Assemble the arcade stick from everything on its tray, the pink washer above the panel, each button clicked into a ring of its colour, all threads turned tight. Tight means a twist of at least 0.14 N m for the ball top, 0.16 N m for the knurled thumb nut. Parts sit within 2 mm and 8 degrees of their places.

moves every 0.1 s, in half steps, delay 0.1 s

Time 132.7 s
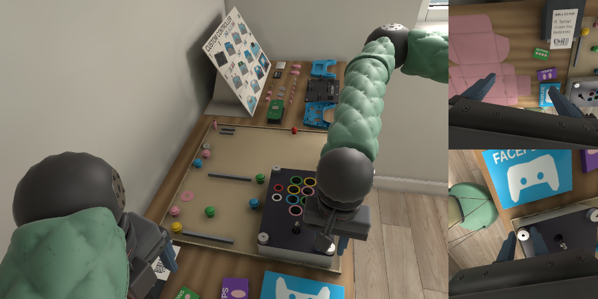C540 R542644335500600500402500521031e605588444 L465601293500600500553500585110e508563176

R502496501500392500500
R502496501500392500500
R503498499500392500500
R503498499500392500500e497496498
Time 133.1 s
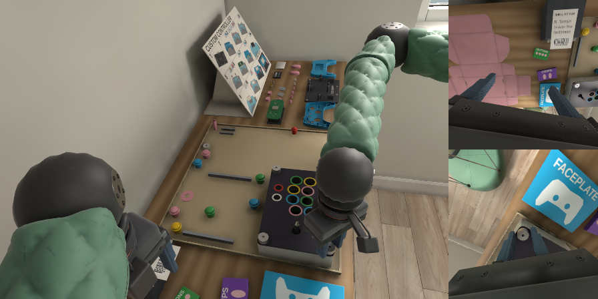C540 R542644335500600500419500442031e605587444 L465601293500600500553500585110e508563176

R503496499500392500500
R502496501500390500500
R502498501500392500500
R502498501500390500500
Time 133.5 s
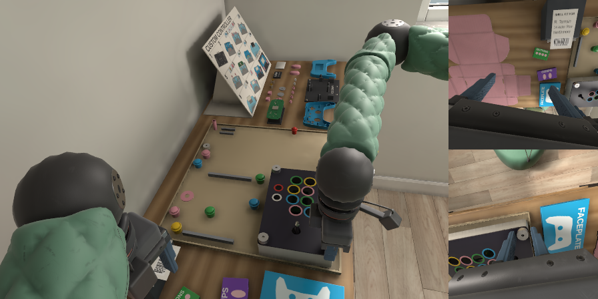C540 R542644335500600500487500401031e605585444 L465601293500600500553500585110e508563176

R504498501500394500500
R504496501500398500500
R503496499500436500500
R503498499500480500500
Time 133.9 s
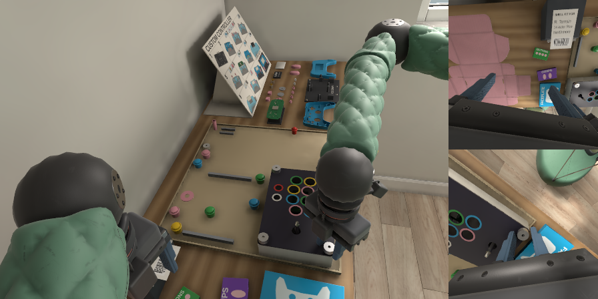C540 R542644335500600500564500423031e605585444 L465601293500600500553500585110e508563176

hold
hold
R502496501499522502469e497500498 Le495504511
R502496501499548502500
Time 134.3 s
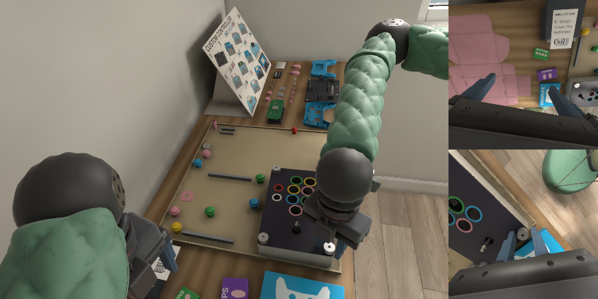C540 R542644335500600500570500429031e604585444 L465601293500600500553500585110e508563176

R502498501500576500500
R503498499500596500500
R503498499500608500500
R503498499500608500500
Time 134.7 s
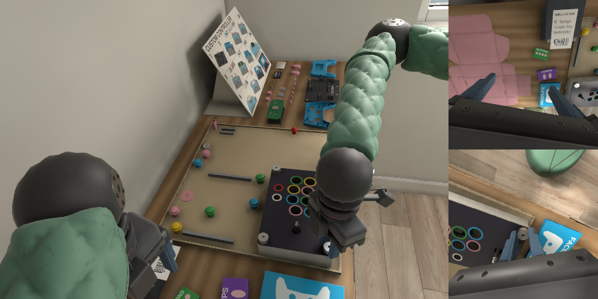C540 R542644335500600500524500403022e605585444 L465601293500600500553500585110e509563176

R503498499500608500500e497504498
R503498499500612500500
R503498499500610500500
R503498499500608500500
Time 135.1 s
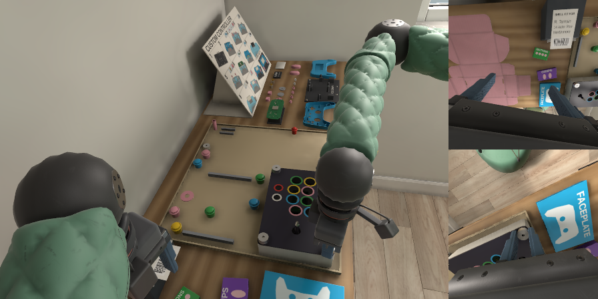C540 R542644335500600500444500417022e605585444 L465601293500600500553500585110e509563176

R503498499499610502500
R503498499499610502500
R503498499500608500500
R501498498500610500500
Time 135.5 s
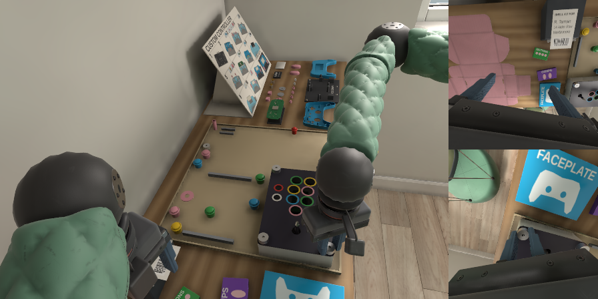C540 R542644335500600500401500484022e605587444 L465601293500600500553500585110e509563176

R501498498499608502500e496508495
R501498498499608502500
R501498498499610502500
R501498498499610502500
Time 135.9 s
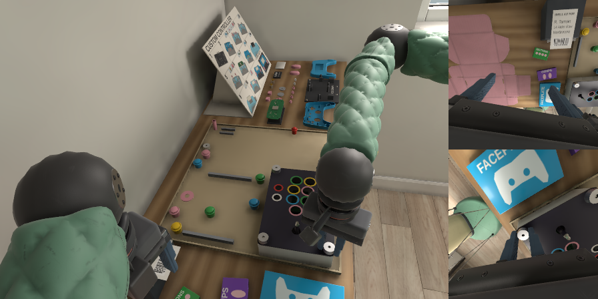C540 R542644335500600500422500562022e605588444 L465601293500600500553500585110e509563176

R501498498499608502500
R501496498500608500500e498512499
R503496499500610500500
R503498499500610500500
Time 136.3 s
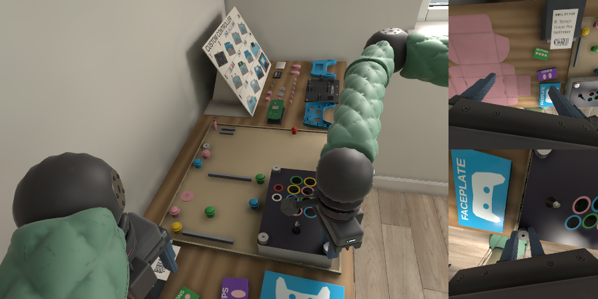C540 R542644335500600500493500600022e605590444 L465601293500600500553500585110e509563176

R503498499500610500500
R503498499499610502500e498512496
R504498498499610502500
R504498498500608500500
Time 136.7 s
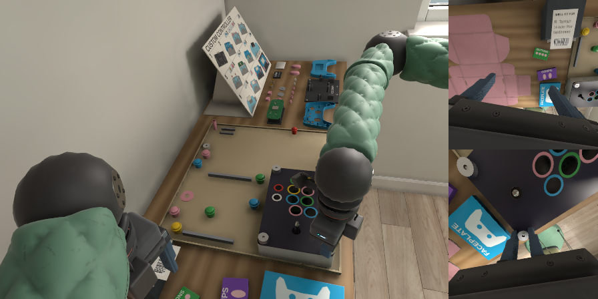C540 R542644335500600500570500572021e605592444 L465601293500600500553500585110e509563175

R504498498500606500500
R502498497500600500500e498514499
R502498497499562502500
R501498498499522502500
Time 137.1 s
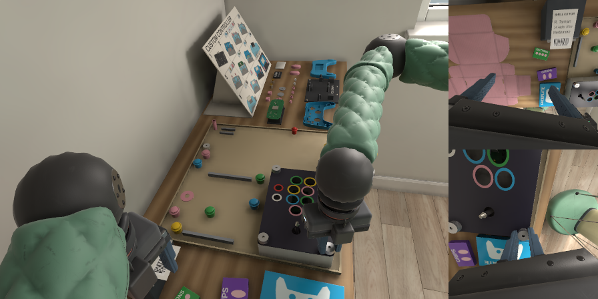C540 R542644335500600501600500500020e605594444 L465601293500600500553500585110e509563175

hold
hold
R501498498500478500510
R501498498500452500500
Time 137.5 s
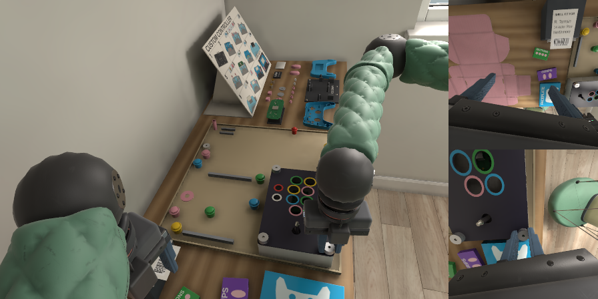C540 R542644335500600501599500490020e605594444 L465601293500600500553500585110e509563175

R502498497497424501500
R503498499497400501500
R502496501500392500500
R502496501502394501500e495492497
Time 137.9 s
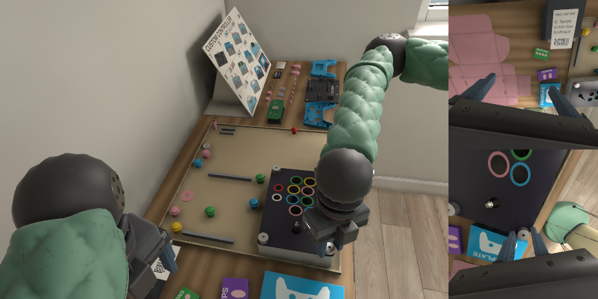C540 R542644335500600500590500543030e605594444 L465601293500600500552500585110e509563175

R503496499500392500500
R503496499500388500500
R503498499500392500500
R503498499500390500500e499492502
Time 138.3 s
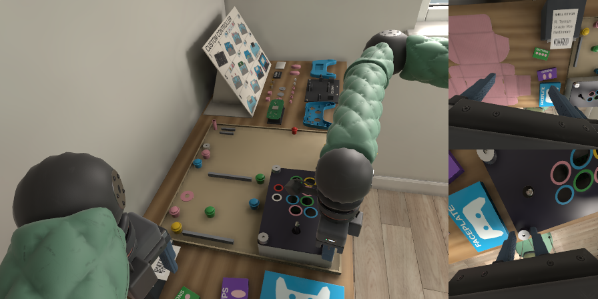C540 R542644335500600500530500595030e605591444 L465601293500600500553500585110e509563176

R502496501500392500500
R503496502500390500500
R503498499500392500500
R503498499500392500500
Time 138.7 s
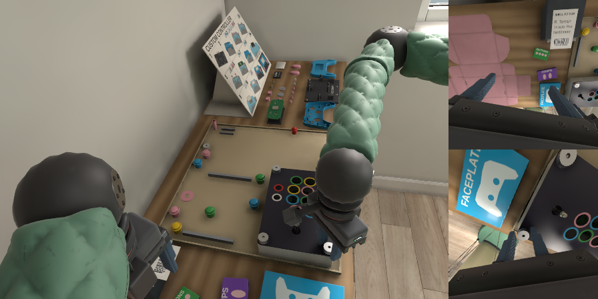C540 R542644335500600500450500586030e604589444 L465601293500600500553500585110e509563176

R503496499500390500500
R502496501500392500500e498498499
R502498501500390500500 Le493510510
R503498499500392500500
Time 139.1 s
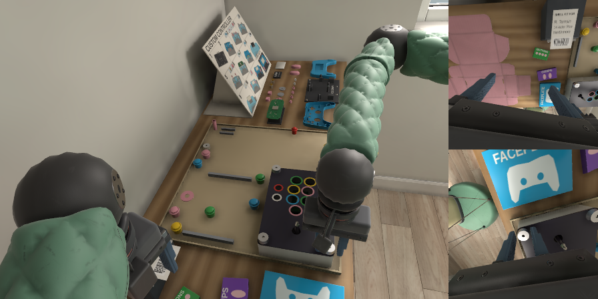C540 R542644335500600501402500521030e604588444 L465601293500600500553500585110e509562176

R503498499498392499500e498498499
R502496501500390500500
R503498502500392500500
R504498501500394500500
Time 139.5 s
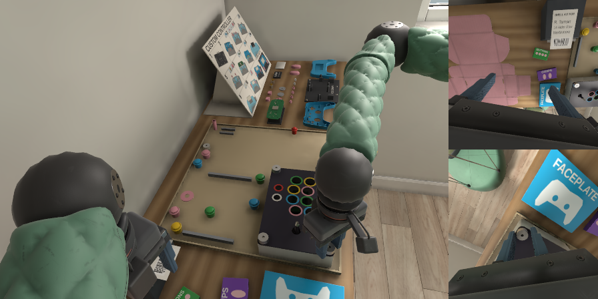C540 R542644335500600500419500442030e604586444 L465601293500600500553500585110e508563176

R503496499500394500500
R503496499500392500500
R502498501500390500500
R502498501500390500500
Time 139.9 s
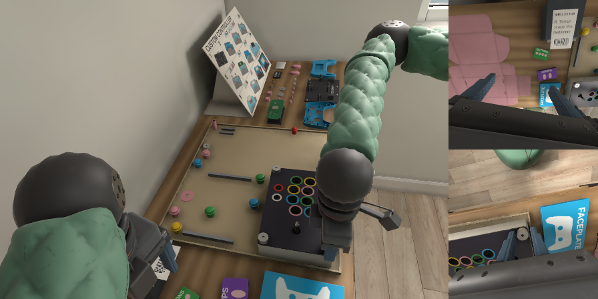C540 R542644335500600500487500401030e604586444 L465601293500600500553500585110e508563176

R503496499500392500500e495492497
R503496499500398500500
R503496499500436500500
R502496501
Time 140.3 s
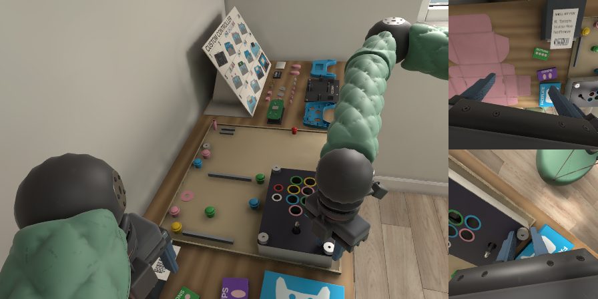C540 R542644335500600500563500422030e604584444 L465602293501600500553500585110e508565176

hold
hold
R503498499500522500469
R503498499500546500500
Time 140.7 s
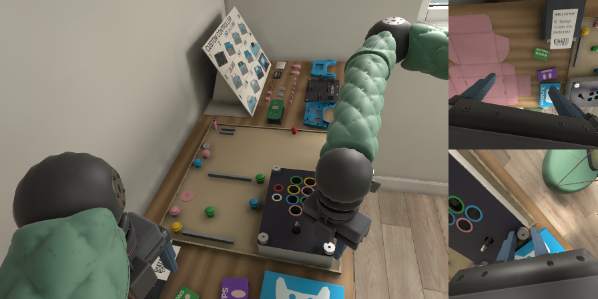C540 R542644335500600500570500429030e604584444 L465601293500600500553500585110e508564176

R504498501500574500500
R504498501499596502500
R504498501500608500500
R504498501500610500500e497504498
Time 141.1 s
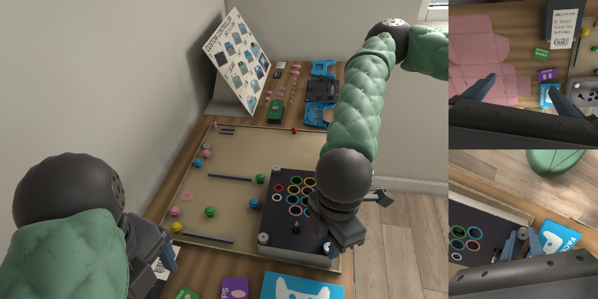C540 R542644335500600500525500403021e605585444 L465601293500600500553500585110e508564176

R503498499500610500500
R504498498500610500500
R504498498499608502500
R504498498499610502500
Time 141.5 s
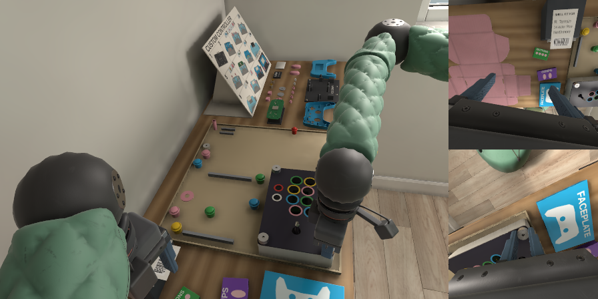C540 R542644335500600501445501417021e604585444 L465601293500600500553500585110e508565176

R503498499497610501500
R501498498497608501500
R501498498500608500500e497508498
R501498498500608500500
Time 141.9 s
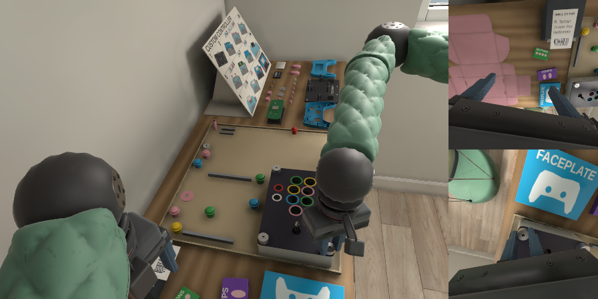C540 R542644335500600500401500485021e605587444 L465601293500600500553500585110e508565176

R501498498499608502500
R501498498499610502500e498508499
R501498498499610502500
R501498498500608500500
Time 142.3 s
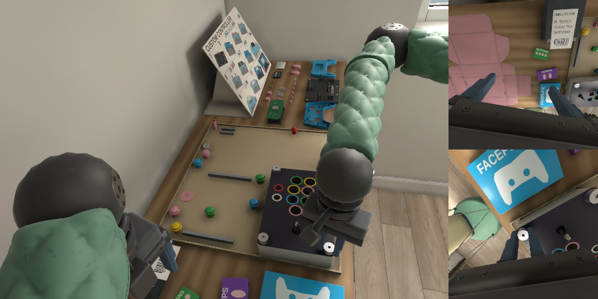C540 R542644335500600500422500563021e604587444 L465601293500600500553500585110e508565176

R501498498500610500500
R501498498499610502500
R501498498499608502500
R501498498499608502500
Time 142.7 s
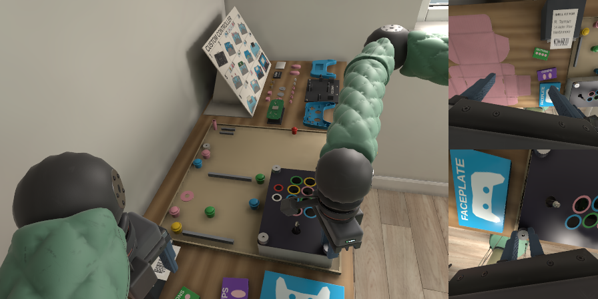C540 R542644335500600500494500600021e604589444 L465601293500600500553500585110e508565176

R501498498499608502500
R501498498499610502500e496506495
R501498498500608500500
R501498498500610500500
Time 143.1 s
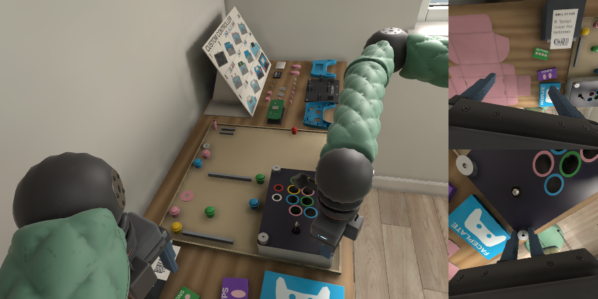C540 R542644335500600500569500572021e604590444 L465601293500600500553500585110e508565176

R501498498499610502500
R501498498499600502500
R503498499500562500500
hold
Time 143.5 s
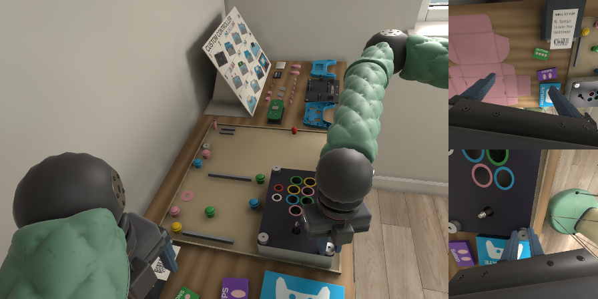C540 R542644335500600500600500500021e605592444 L465601293500600500553500585110e508565176

hold
hold
R501498498499478502510
R501498498499454502500
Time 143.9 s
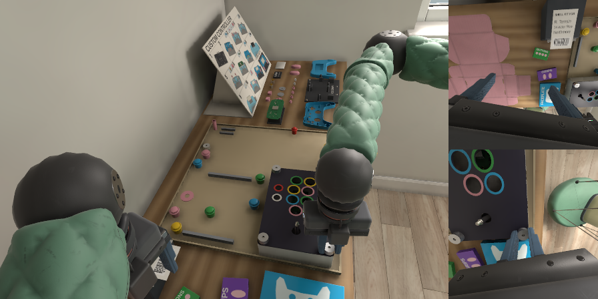C540 R542644335500600500600500490021e605592444 L465601293500600500553500585110e508565176

R503498499500426500500
R502498501500402500500e498496499
R502496501499396502500
R503496499501392503500
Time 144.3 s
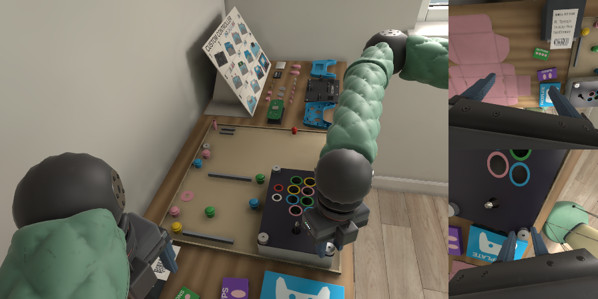C540 R542645335501600500591500542031e604591444 L465601293500600500553500585110e508565176

R503498499502394501500
R502496501500392500500
R502496501500392500500e498496499
R503496499500394500500
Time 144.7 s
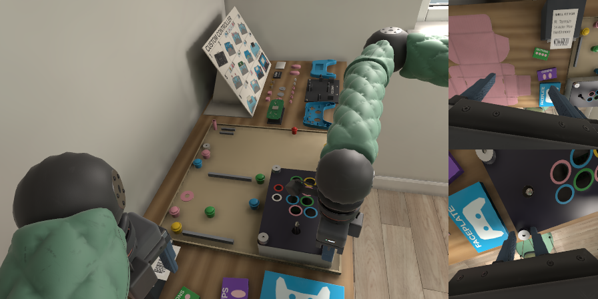C540 R542644335500600500531500595031e604590444 L465601293500600500553500585110e508564176

R503496499500392500500
R503498499500392500500
R502498501500394500500
R502498501500394500500e497496498
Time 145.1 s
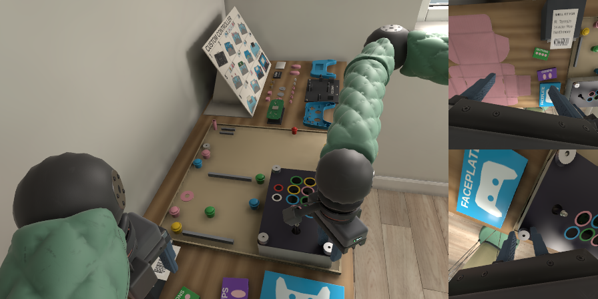C540 R542644335500600500452500588031e604588444 L465601293500600500553500585110e508564176

R503496499500392500500
R504496501500394500500
R504498501500392500500
R502498501500392500500
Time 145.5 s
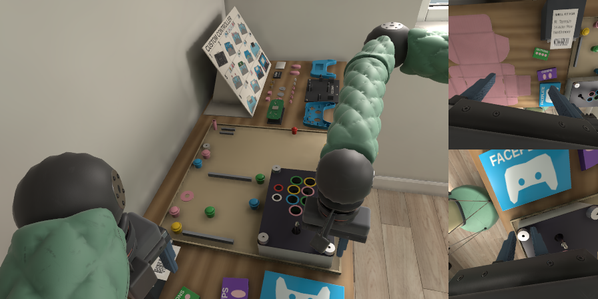C540 R542644335500600500403500526031e604587444 L465601293500600500553500585110e508564176

R502498501500394500500e498500499
R503498499500394500500
R503498499500394500500
R503498499500392500500
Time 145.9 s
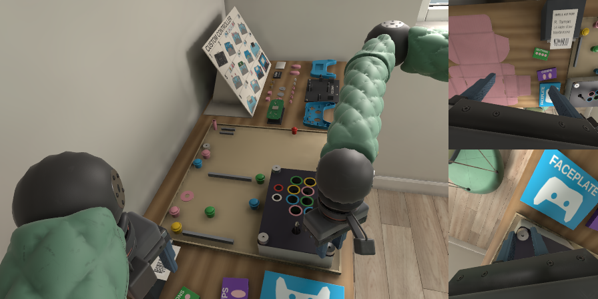C540 R542644335500600500415500448031e604586444 L465601293500600500553500585110e508564176

R502496501500392500500
R502496501500394500500
R502496501500394500500
R503496499500394500500
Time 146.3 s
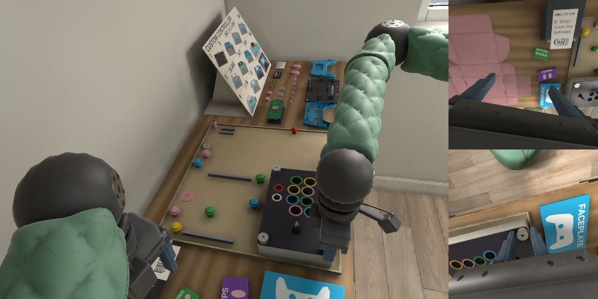C540 R542644335500600500481500402031e604585444 L465601293500600500553500585110e508564176

R503498499500394500500e497498498
R503498499500394500500
R503496502500422500500
R503496502500466500500
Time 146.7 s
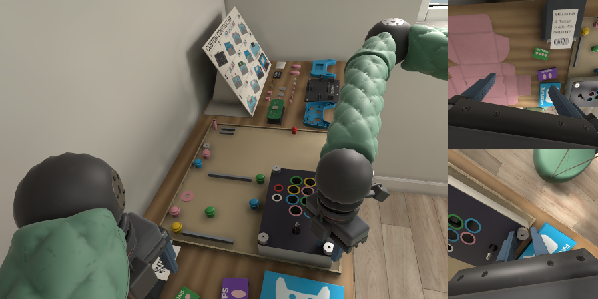C540 R542644335500600500559500419031e604584444 L465601293500600500553500585110e508564176

hold
R503498499
R503498499500502500469
R503498499500514500500
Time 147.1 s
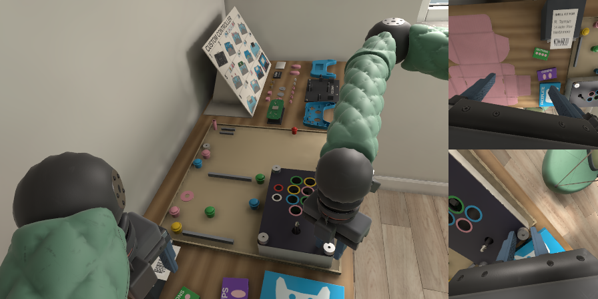C540 R542644335500600500570500429031e604584444 L465601293500600500553500585110e508564176

R503498499500534500500
R503498499500562500500
R503498499500590500500
R503498499500602500500e497502498
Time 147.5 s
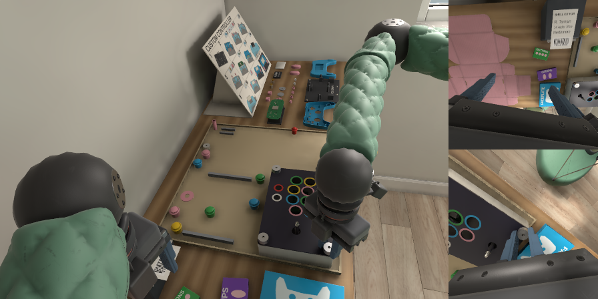C540 R542644335500600500549500413021e604585444 L465601293500600500553500585110e508564176

R503498499500608500500
R503498499500608500500
R504498498500608500500
R504498498500606500500
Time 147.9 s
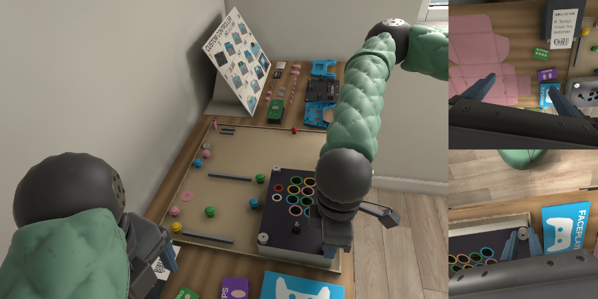C540 R542644335500600500472500404020e604585444 L465601293500600500553500585110e508564176

R504498498500606500500
R504498498500606500500
R502498497499606502500e498508499
R502498497499608502500
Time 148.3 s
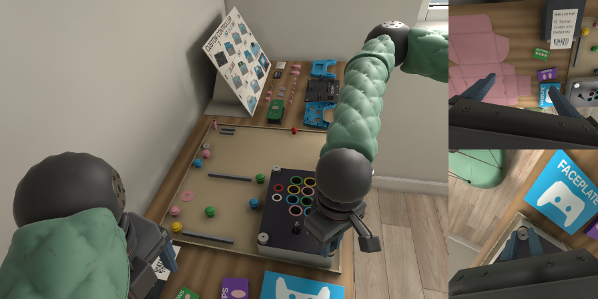C540 R542644335500600500411500454020e604586444 L465601293500600500553500585110e508564176

R502498497499606502500
R502498497499608502500
R502498497499606502500
R501498496499608502500e498510499
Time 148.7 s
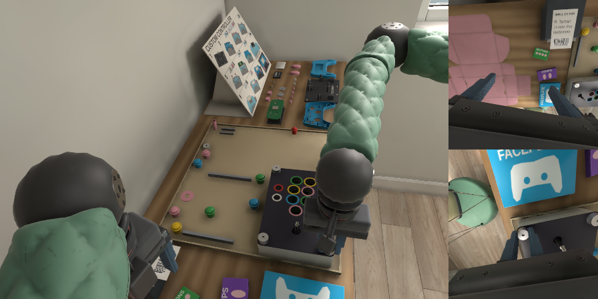C540 R542644335500600500406500534020e604587444 L465601293500600500553500585110e508564176

R499498497499606502500
R499498497499604502500
R501498498499608502500e498508499
R501498498499608502500
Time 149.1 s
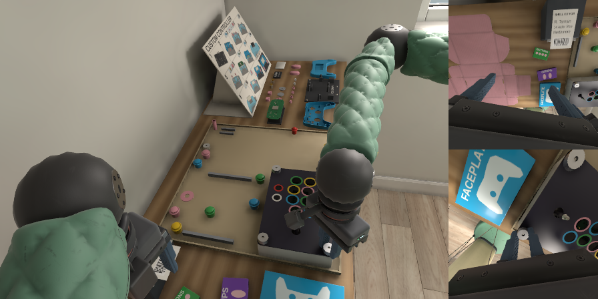C540 R542645335500600500460500592020e604588444 L465601293500600500553500585110e508564176

R501498498500608500500
R500498500500608500500
R500498500499610502500
R500498500499606502500
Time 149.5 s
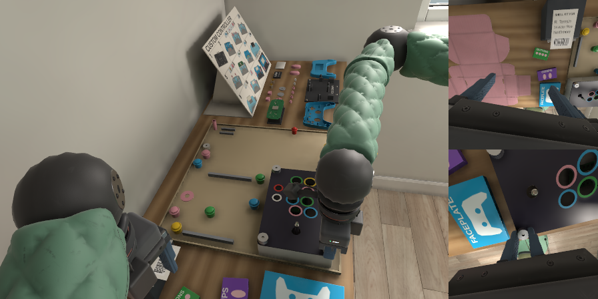C540 R542645335501600500540500591020e604589444 L465601293500600500552500585110e508564176

R502498501500606500500
R502498501500608500500e496508495
R502498501500606500500
R502498501500592500500
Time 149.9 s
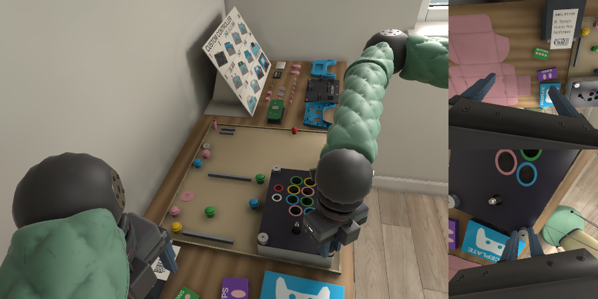C540 R542645335500600500594500533020e604591444 L465601293500600500552500585110e508564176

R502498501500554500500
hold
hold
R503498502502478501510
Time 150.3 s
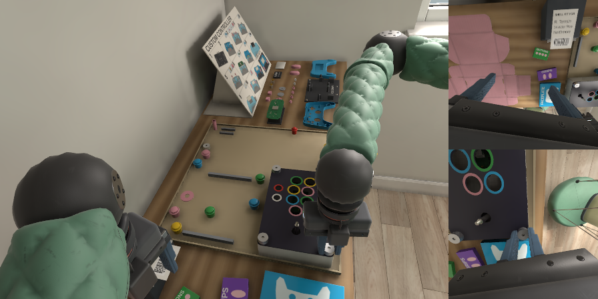C540 R542645335500600500600500490020e605592444 L465601293500600500553500585110e508564176

R503498502502454501500
R502498501500428500500
R503496499500404500500
R503496499500396500500
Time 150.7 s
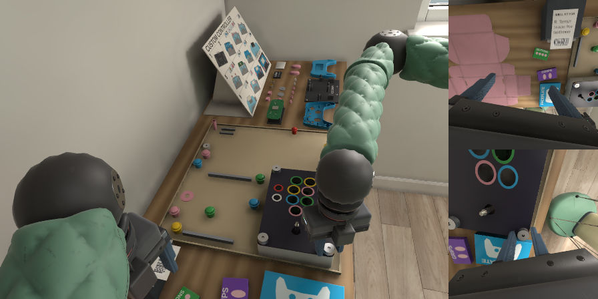C540 R542645335500600500597500523030e605592444 L465601293500600500553500585110e508564176

R503496499500396500500e497494498
R503498499500398500500
R503498499500394500500
R502496501500392500500
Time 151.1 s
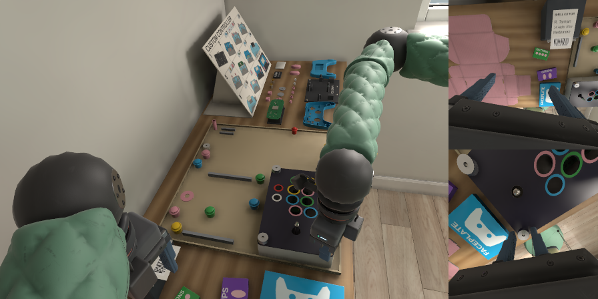C540 R542645335500600500552500585030e604590444 L465601293500600500553500585110e508564176

R502496501499394502500
R503496499499394502500e498494499
R503496499500394500500
R502496501500394500500
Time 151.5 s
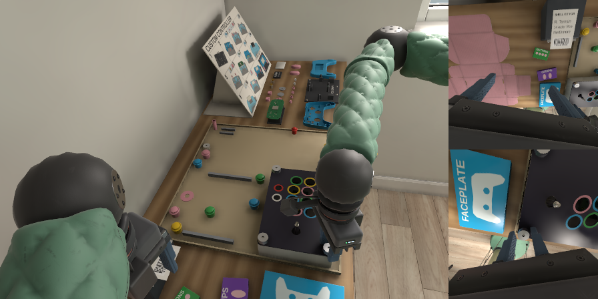C540 R542645335500600500474500597030e604588444 L465601293500600500553500585110e508564176

R502498501500394500500
R503498499500396500500
R503498499500396500500
R503498499500394500500e497498498
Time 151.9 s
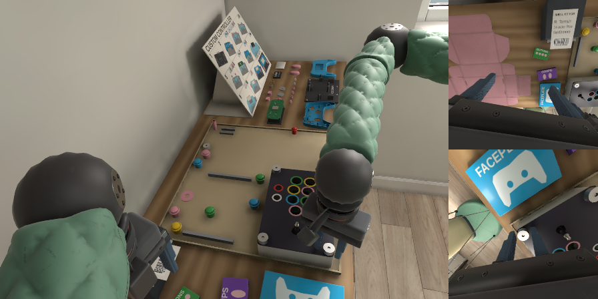C540 R542644335500600500413500549030e604587444 L465601293500600500553500585110e508564176

R504498501500394500500
R504498501500394500500
R502496501500394500500
R502496501500396500500
